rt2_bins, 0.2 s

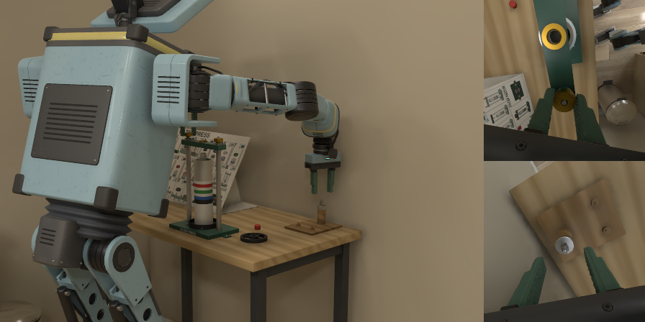R 619 -340 124, 0 0 -100, -87 49 0, 51. L 384 29 313, 0 0 -100, -81 59 0, 27. Base. Camera -1302 -1256 570, 83 53 -16, 54 -84 0

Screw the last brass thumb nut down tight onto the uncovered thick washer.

0 128 128 128 128 128 128 136 128 128 128 128 128 44 255 128 128 128
